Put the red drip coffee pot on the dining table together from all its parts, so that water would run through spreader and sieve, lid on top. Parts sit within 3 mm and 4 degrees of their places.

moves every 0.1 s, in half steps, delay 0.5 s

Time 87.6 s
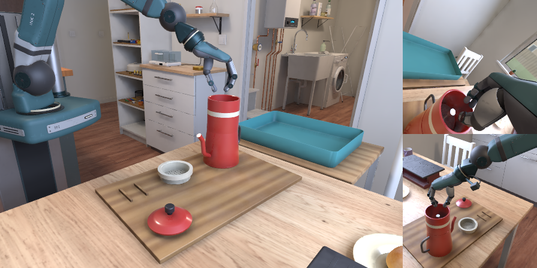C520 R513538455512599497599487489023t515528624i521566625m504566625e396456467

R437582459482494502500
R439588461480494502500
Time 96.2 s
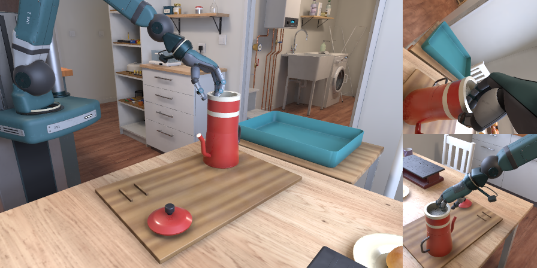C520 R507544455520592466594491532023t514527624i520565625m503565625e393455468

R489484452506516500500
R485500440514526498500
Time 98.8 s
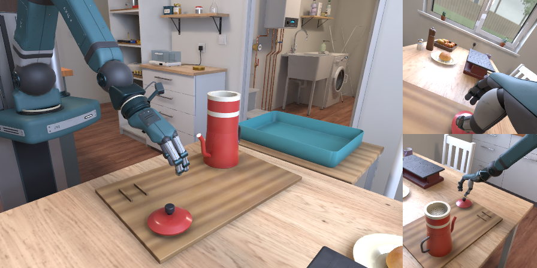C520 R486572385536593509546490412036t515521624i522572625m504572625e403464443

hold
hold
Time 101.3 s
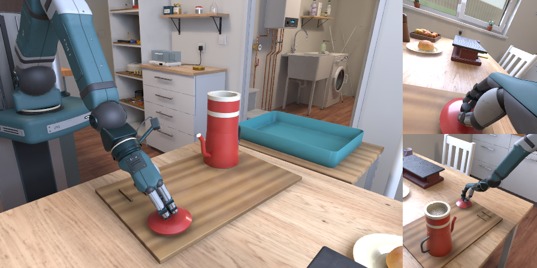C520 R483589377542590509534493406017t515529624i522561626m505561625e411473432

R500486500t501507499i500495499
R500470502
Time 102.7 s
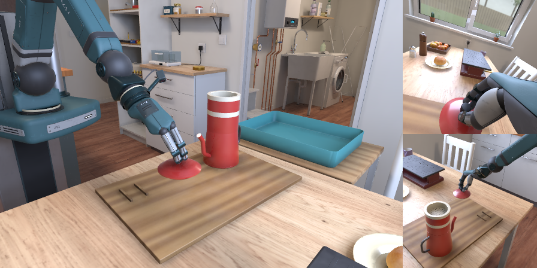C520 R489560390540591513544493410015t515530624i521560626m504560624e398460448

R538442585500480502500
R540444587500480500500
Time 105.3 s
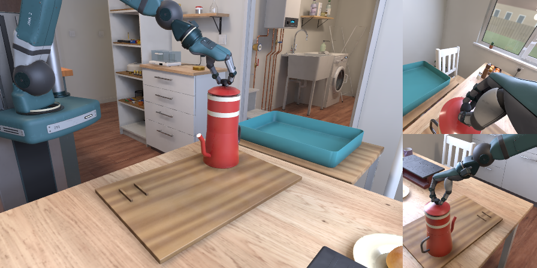C520 R517534457528591529582493444015t515530624i522560626m504560625e396456467

Rt499500500i500499500m500499500
Rt500498500i500502500m500502500
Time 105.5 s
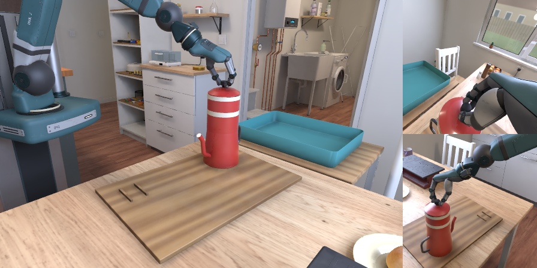C520 R517535457528591529582493444015t515530624i522560626m504560625e396456467

Rt500496500i500504500m500505500
Rt500494500i500509499m500509500
hold
Rt500498500i500505499
Ri500501500
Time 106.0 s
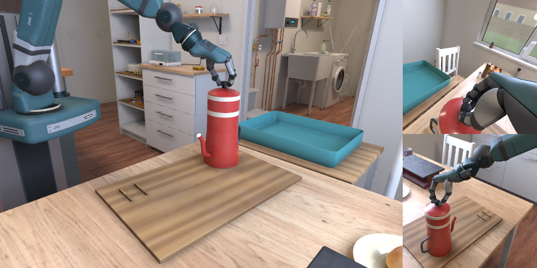C520 R517535457528591529582493444017t515529624i522561626m504560625e396456467

R500490500
R500474500
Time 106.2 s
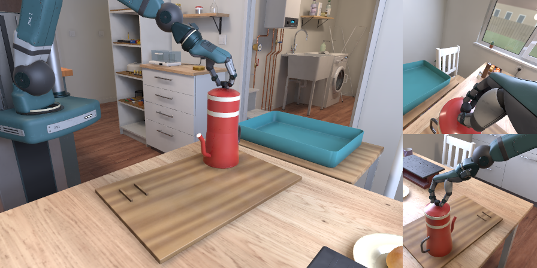C520 R517535457528592529582493444021t515527624i522564626m504563625e397456467

R494456500t500488500i499513500m500513500
R488440500t500480500i499520500m500517501
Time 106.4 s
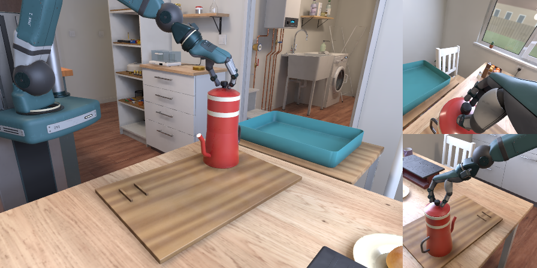C520 R517535457528592529582493444030t515524624i522569625m504568625e397456467

R470438503t500483500m500517500
R444448505
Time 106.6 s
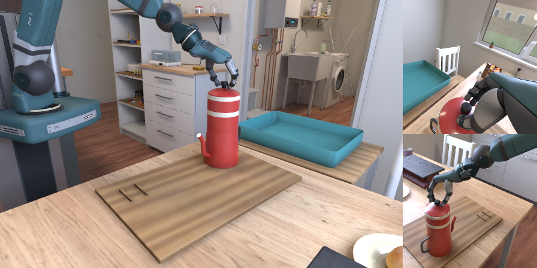C520 R517535457528592529582493444031t515524624i522570625m504569625e397456467

R426464508
R422478508500502500500
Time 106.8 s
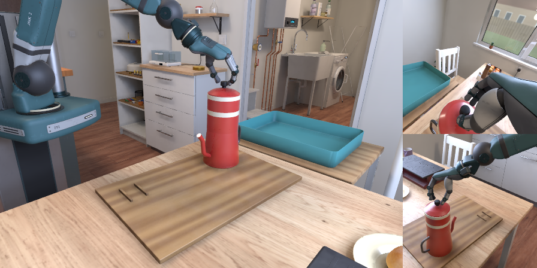C520 R517531457528591529582493444031t515523624i522570625m504570625e396455467

R434488505
R450496505
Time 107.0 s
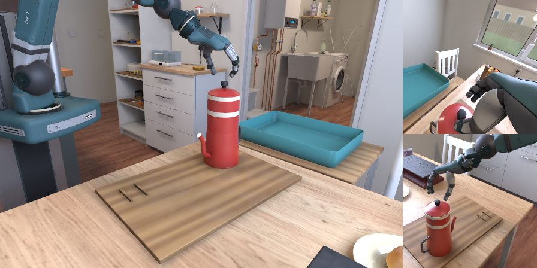C520 R515524457528591529582492444058t515510624i521585625m504583626e393454467

R472500503
R490500502
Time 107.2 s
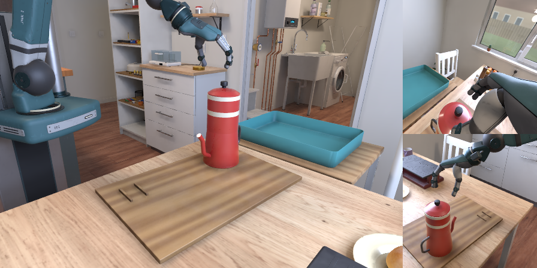C520 R508519458529591529582492443068t515505624i521589625m504588625e386453468

hold
R500500500
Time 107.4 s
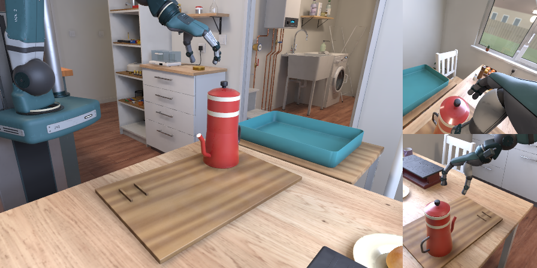C520 R500517458529591529582492443070t515505624i521589625m504589625e377451470

hold
hold
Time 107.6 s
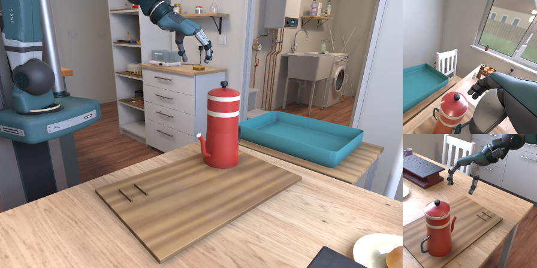C520 R495517459529591529582492443070t515504624i521589625m504589625e371451471

hold
hold
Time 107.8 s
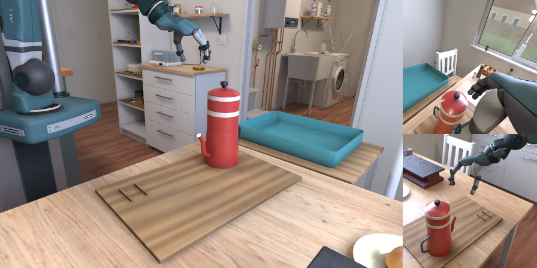C520 R495517459529591529582492443070t515504624i521589625m504589625e370451471

hold
hold
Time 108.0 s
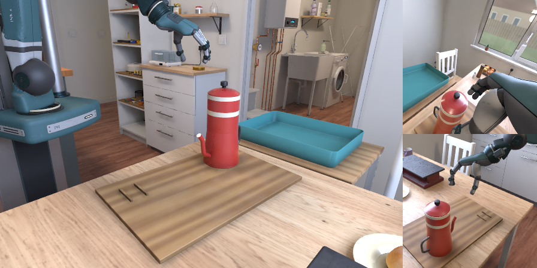C520 R495517459529591529582492443070t515504624i521589625m504589625e370451471

hold
hold
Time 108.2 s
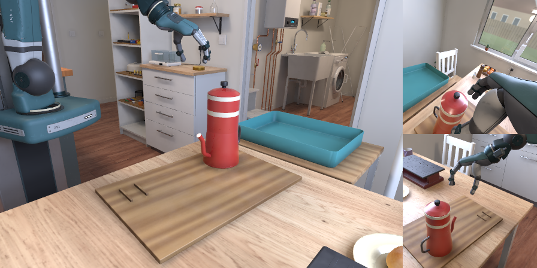C520 R495517459529591529582492443070t515504624i521589625m504589625e370451471

hold
hold
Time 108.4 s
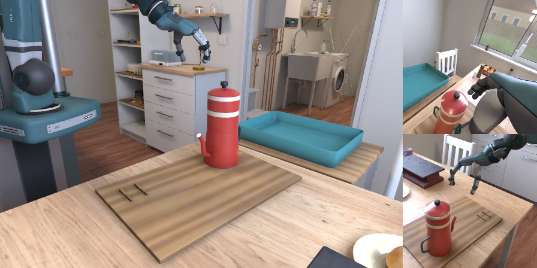C520 R495517459529591529582492443070t515504624i521589625m504589625e370451471

hold
hold
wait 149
done
